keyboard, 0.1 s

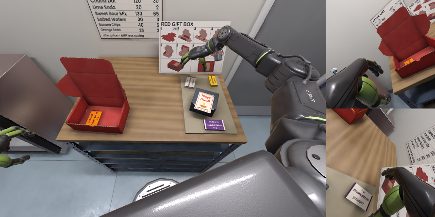R 167 457 613, 2 98 18, -97 -2 26, 96, tips 15 -16 121, 21 110 122, 4 111 123, -12 111 120, -28 108 100. L -445 416 150, -4 91 42, 8 42 -90, 57, tips 15 -11 125, 23 -83 126, 6 -83 125, -10 -40 66, -21 -39 59. Base. Head -20 54. Camera 1433, 0 81 59, 100 0 0

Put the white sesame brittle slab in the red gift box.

R> f2 thumb 0 5 2 index 0 -6 2 middle 0 -7 1 ring 1 -7 1 little 0 -5 3 L> x1
